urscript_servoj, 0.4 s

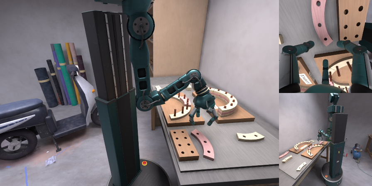R joints -41 -5 128 -25 -92 -146, 332 161 120, -2 1 -100, -100 2 2, 72, tips 0 -44 152, 39 22 152, -39 22 152. Torso joints 765. Base. Camera 449 -486 573, -56 70 -43, 79 61 -5
servoj([-0.7143, -0.0834, 2.2382, -0.4297, -1.6029, -2.5448])
rq_move(130)
set_thumb([0.000, -0.044, 0.152])
set_index([0.039, 0.022, 0.152])
set_middle([-0.039, 0.022, 0.152])
set_torso([0.765])
set_base([0.000, 0.000, 0.0000])

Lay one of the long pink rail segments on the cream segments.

servoj([-0.5585, 0.0021, 2.0808, -0.5252, -1.5943, -2.3921])
rq_move(131)
set_thumb([0.000, -0.045, 0.152])
set_index([0.038, 0.022, 0.152])
set_middle([-0.038, 0.022, 0.152])
set_base([0.000, 0.000, 0.0002])
